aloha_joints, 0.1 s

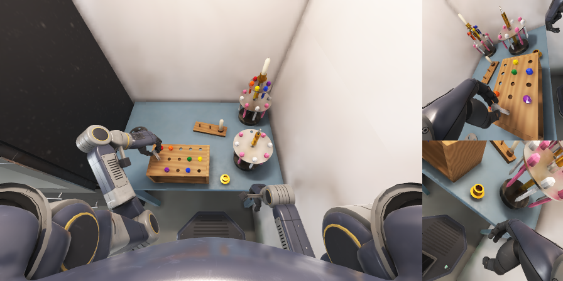R joints -4 -34 1 116 0 -70 4, 213 -190 63, -42 1 -91, 91 0 -42, 41, tips 15 19 124, 24 75 126, 7 74 125, -10 40 66, -22 39 60. L joints 11 8 17 107 35 -102 -67, 400 245 196, 1 0 -100, -65 76 -1, 13, tips 15 -32 124, 23 -60 126, 6 -62 125, -10 -42 56, -22 -42 50. Torso joints 700. Base. Head 0 59. Camera 99 0 786, 52 0 -86, 0 -100 0
[0.200, 0.139, 0.300, 1.862, 0.610, -1.784, -1.164, 0.14, 0.015, -0.032, 0.124, 0.023, -0.060, 0.126, 0.006, -0.062, 0.125, -0.010, -0.042, 0.056, -0.022, -0.042, 0.050, -0.072, -0.593, 0.019, 2.019, 0.003, -1.213, 0.062, 0.42, 0.015, 0.019, 0.124, 0.024, 0.075, 0.126, 0.007, 0.074, 0.125, -0.010, 0.040, 0.066, -0.022, 0.039, 0.060, 0.700, 0.000, 0.000, 0.000, 0.000, 1.028]

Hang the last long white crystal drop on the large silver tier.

[0.205, 0.196, 0.299, 1.912, 0.611, -1.877, -1.108, 0.00, 0.017, -0.044, 0.121, 0.022, -0.053, 0.124, 0.006, -0.057, 0.123, -0.011, -0.042, 0.056, -0.022, -0.042, 0.050, -0.072, -0.593, 0.019, 2.019, 0.003, -1.213, 0.062, 0.42, 0.015, 0.018, 0.124, 0.024, 0.075, 0.126, 0.007, 0.074, 0.125, -0.010, 0.040, 0.065, -0.021, 0.039, 0.059, 0.700, 0.000, 0.000, 0.000, 0.000, 1.027]
